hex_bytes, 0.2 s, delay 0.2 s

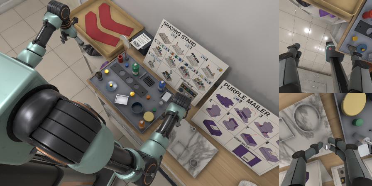R 166 966 290, 0 100 0, -44 0 90, 12, tips 0 -14 145, 12 14 147, -12 15 147. L -356 843 675, 0 100 0, 88 0 -47, 126, tips 0 75 145, 12 -74 147, -12 -74 147. Base. Camera 1032, 0 91 41, 100 0 0

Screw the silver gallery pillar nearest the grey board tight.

80E7FF7FB7FE808D00FFF800800800800800800800800800800800800800800800000800800800800800800800800800800800800
